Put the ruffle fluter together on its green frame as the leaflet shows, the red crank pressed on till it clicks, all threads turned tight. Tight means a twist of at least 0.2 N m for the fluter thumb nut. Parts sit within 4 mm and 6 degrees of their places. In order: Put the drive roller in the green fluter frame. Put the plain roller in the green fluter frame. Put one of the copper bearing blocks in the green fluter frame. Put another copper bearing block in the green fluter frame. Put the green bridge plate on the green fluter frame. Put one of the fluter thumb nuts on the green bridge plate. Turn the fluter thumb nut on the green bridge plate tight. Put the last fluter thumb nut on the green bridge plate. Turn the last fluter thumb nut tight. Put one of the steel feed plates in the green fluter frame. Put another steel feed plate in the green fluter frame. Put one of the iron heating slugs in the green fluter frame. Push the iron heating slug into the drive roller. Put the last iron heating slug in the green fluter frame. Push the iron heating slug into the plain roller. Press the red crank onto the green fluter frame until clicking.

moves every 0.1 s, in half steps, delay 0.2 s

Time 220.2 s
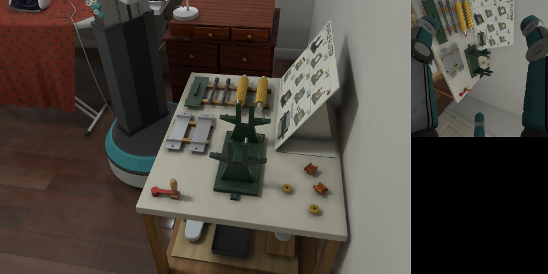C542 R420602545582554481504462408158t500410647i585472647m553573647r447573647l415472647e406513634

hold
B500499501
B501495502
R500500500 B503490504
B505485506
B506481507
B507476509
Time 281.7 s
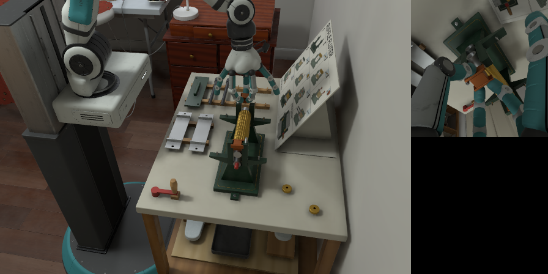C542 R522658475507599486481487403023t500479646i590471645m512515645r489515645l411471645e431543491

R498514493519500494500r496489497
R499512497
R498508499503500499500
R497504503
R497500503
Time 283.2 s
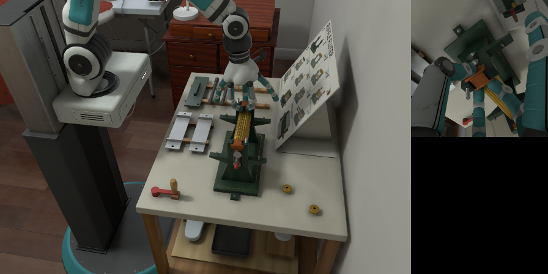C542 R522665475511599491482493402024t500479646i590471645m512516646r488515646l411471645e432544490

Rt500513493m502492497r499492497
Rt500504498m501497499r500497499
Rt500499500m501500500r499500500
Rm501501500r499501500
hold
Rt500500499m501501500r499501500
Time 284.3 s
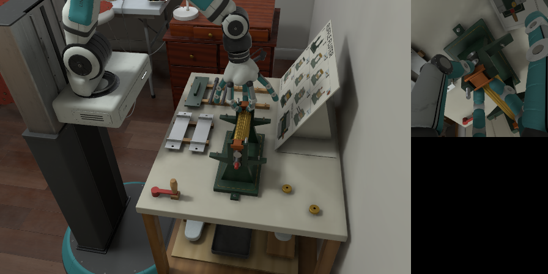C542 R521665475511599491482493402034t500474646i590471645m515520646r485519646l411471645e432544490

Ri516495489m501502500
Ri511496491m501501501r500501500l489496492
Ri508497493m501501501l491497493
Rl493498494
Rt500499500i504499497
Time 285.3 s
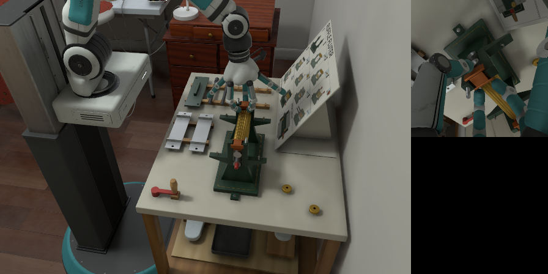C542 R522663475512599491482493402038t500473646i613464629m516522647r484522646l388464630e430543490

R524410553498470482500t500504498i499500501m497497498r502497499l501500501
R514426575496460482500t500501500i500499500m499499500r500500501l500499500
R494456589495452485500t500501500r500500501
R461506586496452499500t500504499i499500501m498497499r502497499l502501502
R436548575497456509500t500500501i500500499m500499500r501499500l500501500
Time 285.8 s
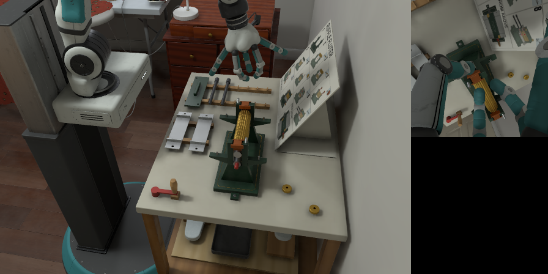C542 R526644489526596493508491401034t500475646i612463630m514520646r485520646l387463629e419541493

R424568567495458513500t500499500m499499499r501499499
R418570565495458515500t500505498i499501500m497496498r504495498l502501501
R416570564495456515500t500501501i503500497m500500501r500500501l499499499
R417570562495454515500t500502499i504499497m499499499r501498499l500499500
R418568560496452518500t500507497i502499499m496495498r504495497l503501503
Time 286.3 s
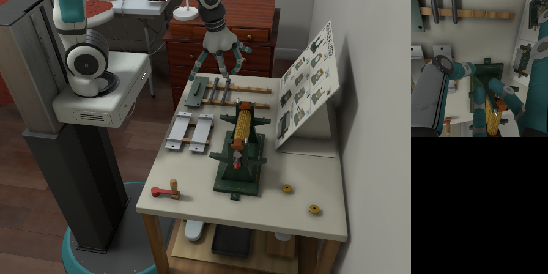C542 R507658510519598497549488414026t500479645i608465633m512517645r488517645l389464631e413540494

R419566563496450518500t500499501i504499496m501501501r499501501l499500500
R431558576495446513500t500496502r498503502
R446548587497442509500i503499497
R463538587498448506500
R477528579501456503500
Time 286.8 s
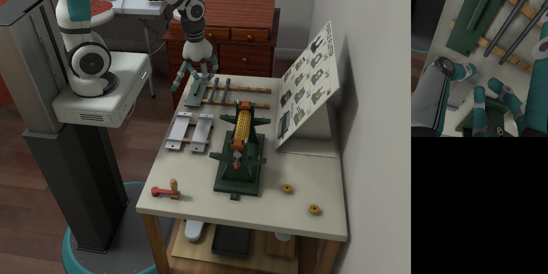C542 R487676530507600497585493448027t500478646i610465632m513517646r487517646l388464630e418541498

R485518562503466503500i503499497
R489512543501476503500
R497506522502488501500
hold
R498498499
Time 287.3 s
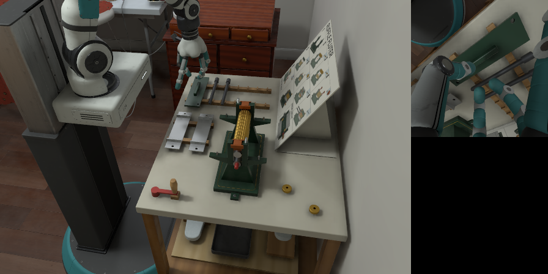C542 R482683548505600498598495480030t500477646i611464631m513518646r487518647l388464630e426543508

hold
R501502498
R501520498
R501538496
R501548496500498500500
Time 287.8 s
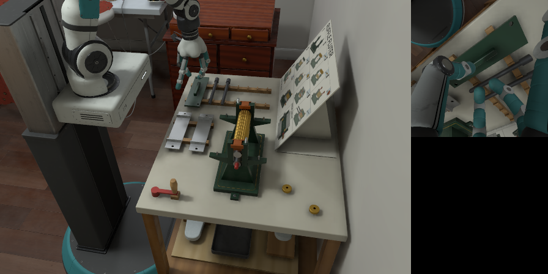C542 R482684548505600499598495480030t500477646i611464631m513518646r487518647l388464630e426543508

R501550496
R501544498
R501534498501500498500
R501518498
hold
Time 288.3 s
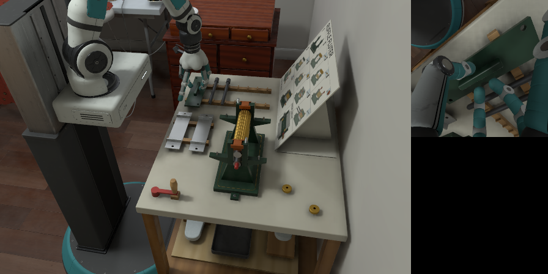C542 R482696548505600499598495481030t500477646i611464631m513518647r487518647l388464630e435547514

hold
Rt500501500i502499498m499499500r501498500
Rt500504500m497496500r503496500
Rt500504500r503496500
Rt500505500m497496500r503496500
Rt500504500m497496500r503495500
Rt500504500m497496500r503495500
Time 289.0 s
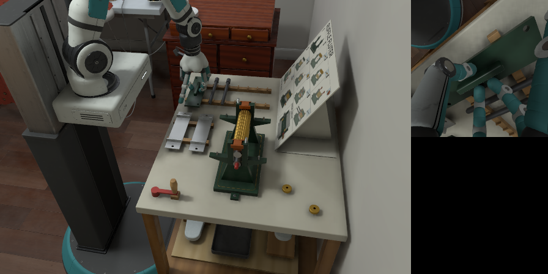C542 R483698548505600499598495481023t500480646i612463630m511516647r489516647l388464630e437548516

Rt500505500m497496500r504495500
Rt500505500m497495499r501499499
Rt500505500m499499499
Rt500509495i499500501m495492495r506491494l501500500
Rt500517488i497501503m490485489r511483489l503501502
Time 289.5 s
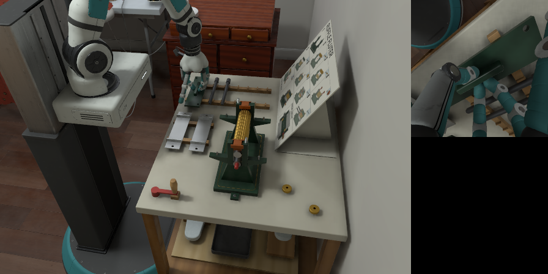C542 R483698548505600499598495481012t500486647i612463630m508511647r492512647l388464630e437548516

Rt500524481i494502506m486479483r515478483l505502504
Ri492503506r513479484l505502504
Ri493502505m487481485r513480485l504501503
Ri494502505
Ri494502504l501500500
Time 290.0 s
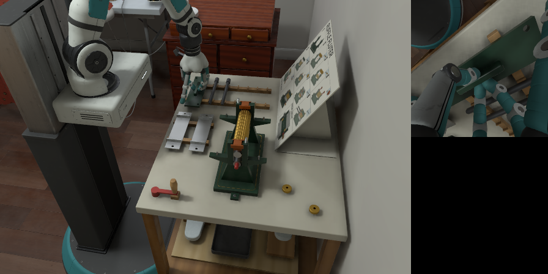C542 R483698548505600499598495481007t500488646i606465635m507510646r494510646l397467638e437549516

Ri494502504r512480485
R499492497
R501472492500498500500i495502503
R507446481500496500500
R517428457499490502500
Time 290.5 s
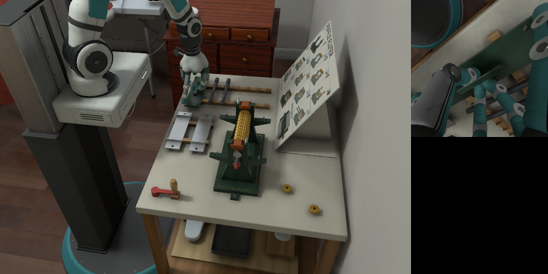C542 R483698548505600499598495481007t500488646i597468641m506510646r494510646l404469643e437548516

R527416435497484501500i497501501m488481485
R535416425497484501500
R538418420500484500500i498501501r511480485
R542422417501486498500i497501501
R543426413499490497500
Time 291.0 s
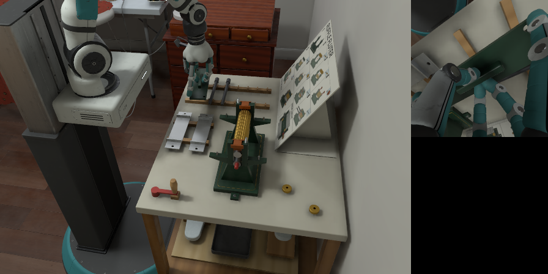C542 R488680535504600499600496491007t500488646i592470644m506509646r494509646l405469643e425542502

R544432410499494497500
R545434408
R545436408499498497500
R546438406499500496500
R545444401498504495500
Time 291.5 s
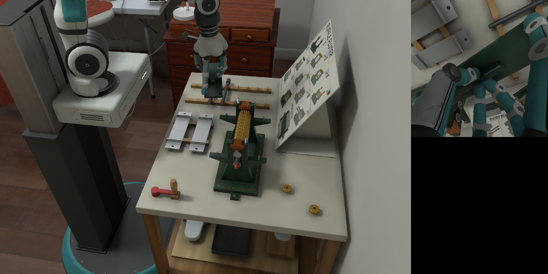C542 R500661511505600501600495500007t500487646i589471645m506509646r494509646l405469643e414540494

R543452396497506497500
R534470391497508501500
R528484385499512504500
R524494388499514504500
R524496396499514502500
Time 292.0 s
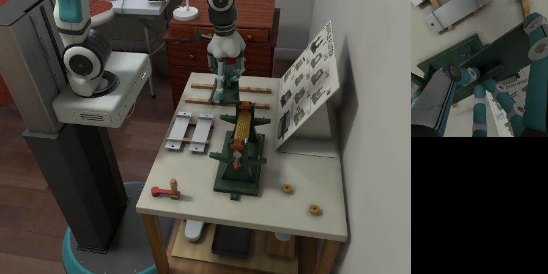C542 R512649480507600500600493495007t500487646i589471645m506509646r494509646l405469643e418541491

R523500411500514500500t500524482m489481485r510480485
R519504428498512499500
R512512453498508499500
R507518475499506497500
R504512489
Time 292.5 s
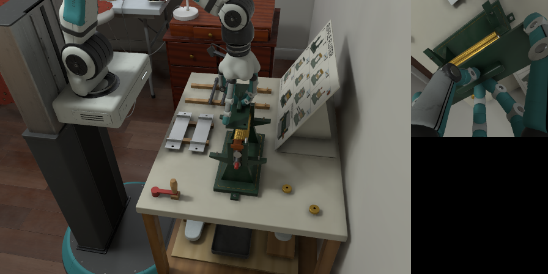C542 R517650457505600500599495484007t500487646i589471645m506509646r494509646l405469643e427543486

R499500496498500499500
hold
hold
R497500501497500501500t500525482m490480486r509479486
R495504502
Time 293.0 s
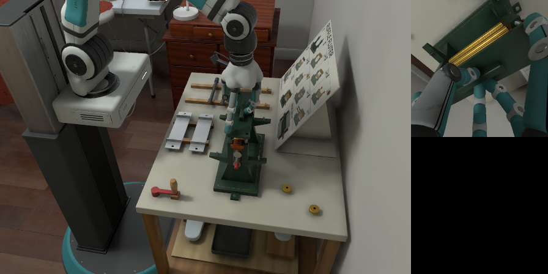C542 R519653454506600500598494482007t500487646i589471645m506509646r494509646l405469643e430543485

R496504501497500501500
R496502499
R498504499
R498504499
R497504501
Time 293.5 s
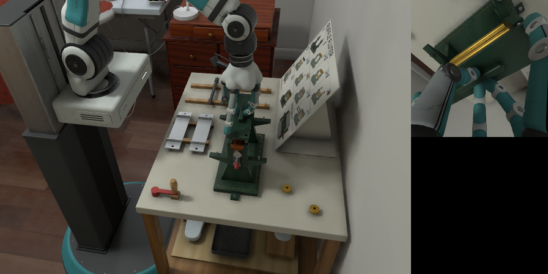C542 R518655454504600498598495482007t500487646i589471645m506509646r494509647l405469643e431544485

R497506501
R498508499
R496508499
R496504499
R498502499
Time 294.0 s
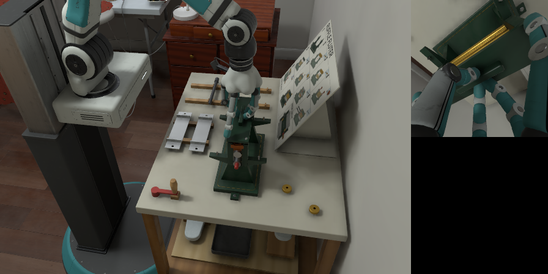C542 R518658454504600498598495482007t500487646i589471645m506509646r494509647l405469643e432544484

hold
hold
hold
R499500497t500514492m495489494r504489494l498499499
Rt500501500i500499500m500499500r500499500l499500500
Rt500499500i500501500m500501500r500501500
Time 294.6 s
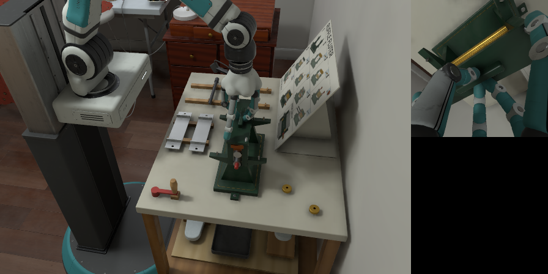C542 R518660454505600498598495482007t500487646i590470644m507509646r494509647l405469643e433544484

Ri500501500m500501499r499501499
Rt500500499m500501499r499501499
Rt500500499i501500500m501501499l498499499
Rt500495499i504499498m503504500r497504500l495498496
Rt500492499i514497492m505506500r495506500l490497493
Rt500492500i514496491l486496490
Rt500496501i512496492l487496490
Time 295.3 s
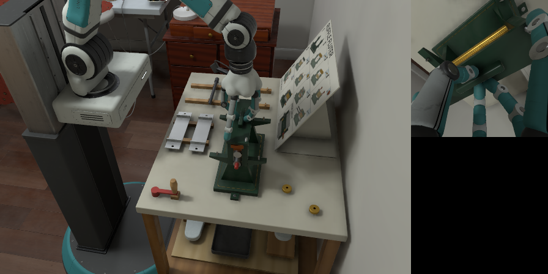C542 R518660454505600498598495482014t500483646i592469643m508512646r492512646l405469643e433544484

Rt500499501i509497493
Rt500500501i507498494l495498495
Rt500500501i505499496
Rl498499498
Rl496499496
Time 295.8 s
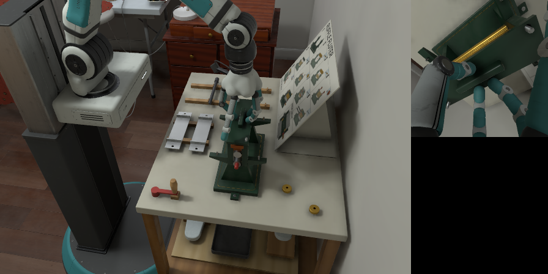C542 R518660454504600498598495482027t500478646i610464632m512517646r488517646l389464631e433544484

Rt500499501l496499496
hold
R498490499l497499497
R498474499
R498464499
R496466499t500502499
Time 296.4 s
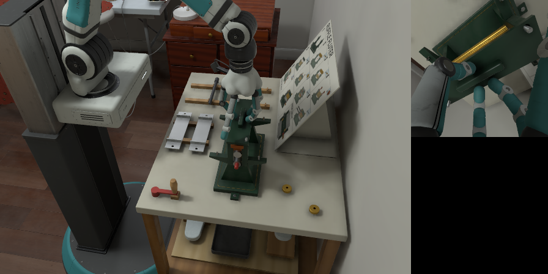C542 R518657454504600498598495482027t500477647i613464630m512517646r487517647l389464631e432544484

R496476499l498499498
R498488499
hold
Rl500500499
hold
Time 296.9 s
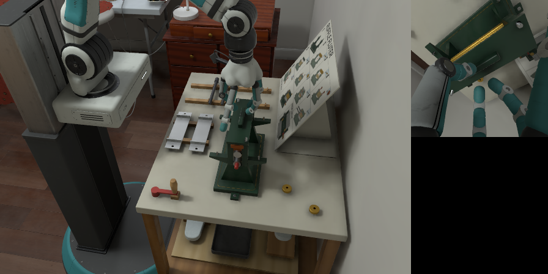C542 R518652454504600498598495482026t500479646i613464630m512517646r487517647l387463629e430543485

Rt500497502i499500501m502503502r498503502l502501502
Rt500480506i493502506m512516506r488516506l506502505
Rt500456506i483505512m526536506r474536506l514505510
Rt500442499i477507514m534547499r466547499l520506512
Rt500455494i480506511m529540494r471540494l517505508
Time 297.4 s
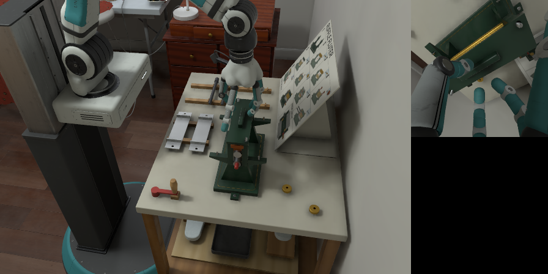C542 R518652454504600498598495482050t500466651i609465633m519526651r481526651l394466636e430543485

Rt500473493
hold
Rt500496499i498501501l499500499
hold
hold
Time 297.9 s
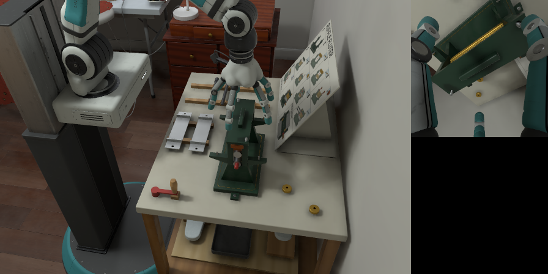C542 R518652454504600498598495482158t500410646i586472646m552572647r448572647l415472647e430543485

R509492493501504498500t500509500i496501500m498497500r502498500l504501500
R523484483500508494500t500512500i493502500m496494500r504495500l507502500
R535480474499510491500t500511500i491503500m494492500r506493500l509503500
R543478468497512490500t500508500i491503500m494492500r506492500l510503500
R553480463497514490500t500506500i490503500m494492500r506492500l510503500
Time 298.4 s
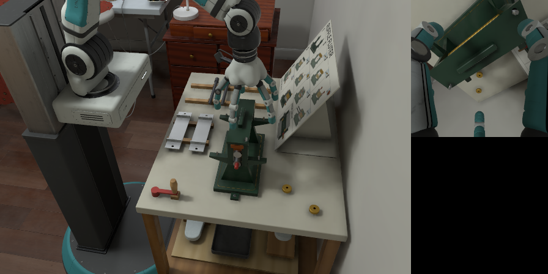C542 R522650452507600497597492478150t500420647i580474647m549568647r450568647l420474647e431544484

R559482459499516491500t500504500i490504500m494492500r506491500l510503500
R560488455499516491500t500504500i490504500m494491500r506492500l510504500
R560492455498516489500t500505500i490504500m493491500r506492500l510504500
R560500455499518491500t500506500i489503500m493491500r506491500l510504500
R556510454500518494500t500507500i489503500m493491500r506491500l511503500
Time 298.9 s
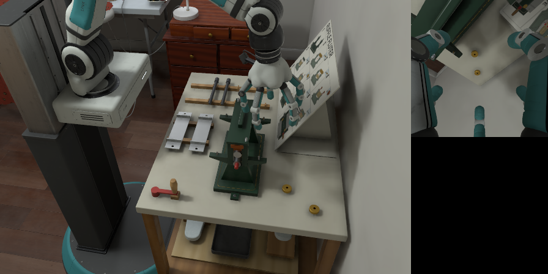C542 R538646441515599494592484465122t500429647i565479647m540555647r460556647l436479647e439547480

R546532459501518496500t500508500i489503500m494491500r506491500l511503500
R528552468503518499500t500508500i489504500m494491500r506491500l511503500
R510566478505516504500t500509500i489504500m493491500r507491500l511504500
R497572484506514508500t500508500i489504500m493490500r507491500l511504500
R494576487506514508500t500509500i489504500m493490500r507491500l511504500
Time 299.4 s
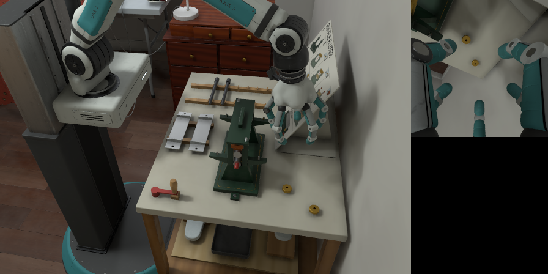C542 R551657430515599493584484448090t500442647i547485647m529540647r470541647l453485647e455557472

R493576489506512508500t500510500i489504500m493490500r507490500l511504500
R493572489506510508500t500511500i489503500m493490500r507490500l511503500
R495566490504510508500t500511500i489503500m493491500r507490500l511503500
R494560492504508508500t500511499i494502499m496495499r504495499l506502499
R494552492502506505500t500511499i495502499m497496499r504495499l505502499
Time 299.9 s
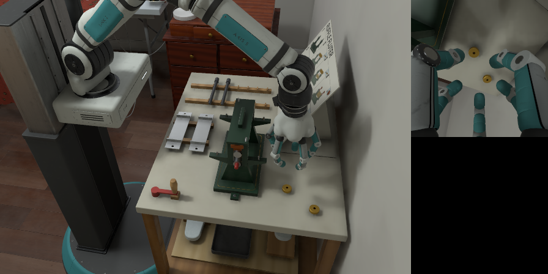C542 R550676427506600497578493438059t500456647i532490647m520527647r479528647l468490647e463565467

R496544492502504505500t500511500i497501500
R496538492502504505500t500502499i495501498m497496498r503496498l505501498
R498530495t500509496i484505493m490487493r510486493l516505493
R497524497t500502500i500500501m500500501r500500501l500500501
R496512499500500500500t500503499i497501499m499498499r502498499l502501499
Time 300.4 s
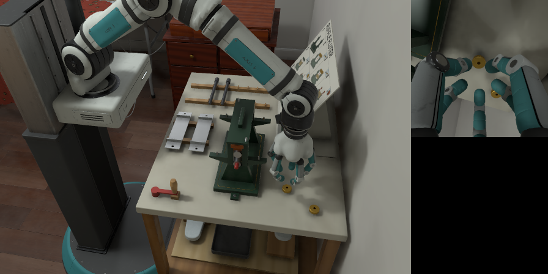C542 R549689425500600500575500434038t500469646i524492645m515520645r485521645l476492645e469573463

Rt500511496i488504493m493490493r508489493l512504493
Rt500499502i505498502m503504502r497504502l495498502
Rt500500501i501500501m501501501r499500501l499500501
Rt500494503i512496505m507510505r492510505l489496505
Rm504506503
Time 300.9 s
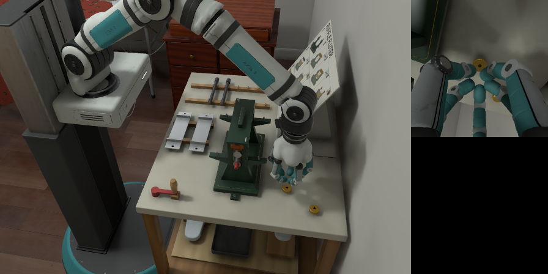C542 R549692424500600500575500434027t500475645i519494644m512516644r488516644l481494644e471575462

R499498502
Rr499502501
hold
hold
R498522499
R498546499
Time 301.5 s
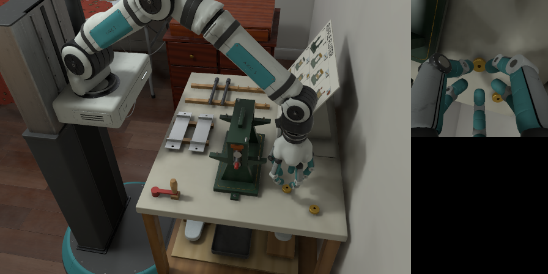C542 R549692425500600500575500434038t500473646i526492646m515522647r484522647l475492646e471575462

R498552499501500503500
R498542499
R496522499
hold
R497498501
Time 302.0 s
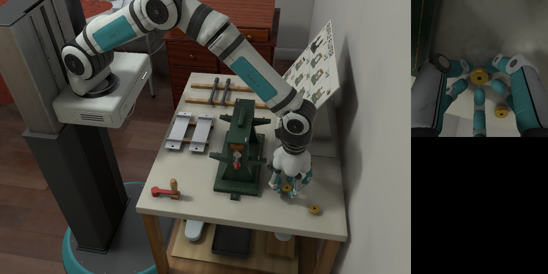C542 R549702424499600500575501434038t500473646i526492646m516522647r484522647l475492646e474581460

hold
hold
hold
R498498499t500503501i498501501m498497500r502497500l502501501
Rt500504501i496501501m497496500r503496500l503501501
Rt500505500m497495500r503496500l504502500
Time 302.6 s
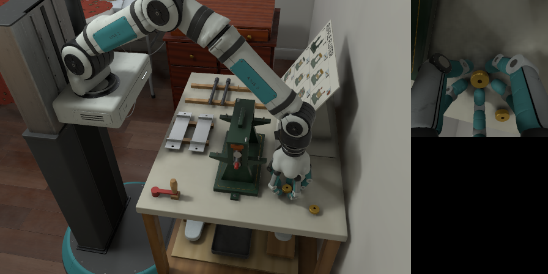C542 R549703424499600500575501434038t500473646i526492646m516522647r484522647l475492646e474581460

Rt500506500i494502500m497495500r503496500l505502500
Rt500506500i494502500m497495500r503496500l505502500
Rt500506500i494502500m496495500r503496500l505502500
Rt500501499m499499499r501499499l506502499
Rt500504498i495502497m497496497r502497498l503501498
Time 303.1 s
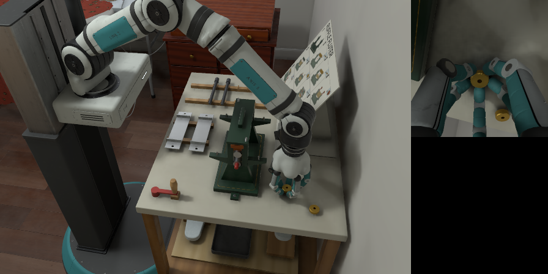C542 R549703424499600500575501434024t500480648i519493648m512516648r488516647l481494647e474581460

Rt500507497i491503495m494492495r505493496l507502496
Rt500510495i487504492m492488493r508489493l511504493
Rt500511495i486504493m491487493r509488493l513504493
Rm492488493
Rt500510495
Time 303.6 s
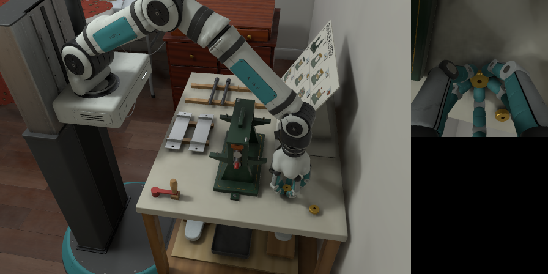C542 R549703424499600500575501434022t500482647i518495647m511515647r489516647l482494646e474581460

hold
hold
R501470504499494497500
R507442511499484497500
R515422522498462495500
R522418533496442494500
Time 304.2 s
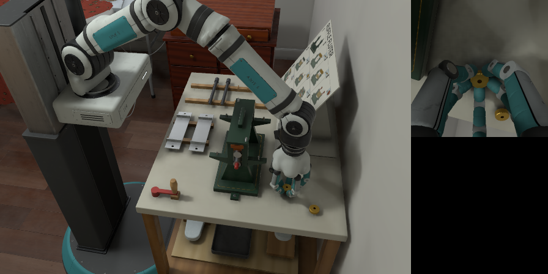C542 R549701425500600500577500436021t500482647i518495647m511515647r489515647l482494646e474580461

R525420538494430494500
R527426539494426494500
R527428537494424494500
R527430537492424493500
R527432537489426494500
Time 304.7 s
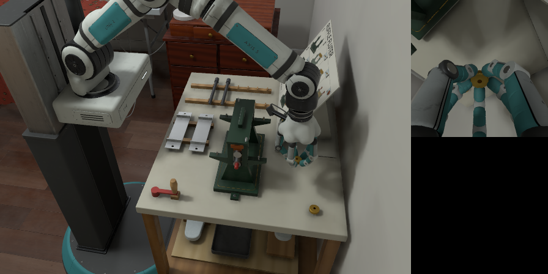C542 R557678434507600497599493492021t500482647i518495647m511515647r489515647l482494646e467568470

R528432535489426494500i486503492l511505494
R526434535489424494500
R519436536487424495500
R498448537488426498500
R471462541490426503500
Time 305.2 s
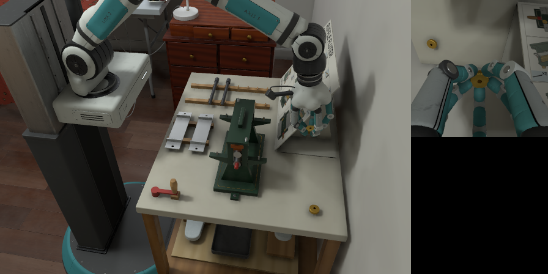C542 R565660444516599495578491562021t500482647i518494647m511515647r489516647l482495646e463562476

R441478543492426510500
R421488544493426514500
R415492544493424513500
R415492542495424513500
R418492541496426511500
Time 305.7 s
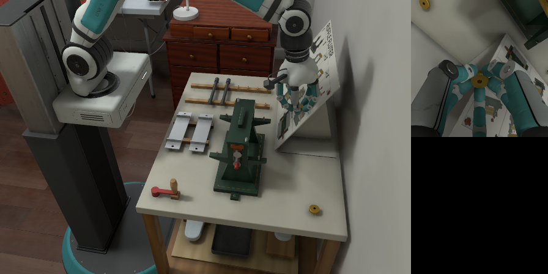C542 R552652457512599497518501598021t500482647i518494647m511515647r489516647l482495646e450552482

R420492540499424510500
R422490541499424510500
R425490537499426510500
R431490535499428508500
R438492531500430506500
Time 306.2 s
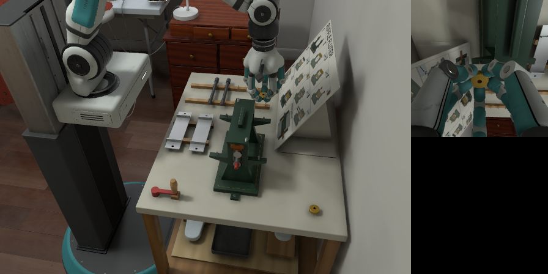C542 R532651468505600499454503589021t500482647i518494647m511515647r489516647l482495646e438546486

R453498526501438504500
R468506519501450503500i487503493m491488492l512503494
R484520509502470501500
R496528501502488501500
R499520497500496500500
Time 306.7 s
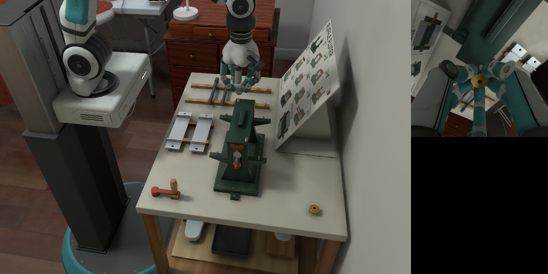C542 R517650476500600500411500546021t500482647i518494647m511515647r489516647l482495646e427542490

hold
R498498499500500500500
hold
hold
R497502497
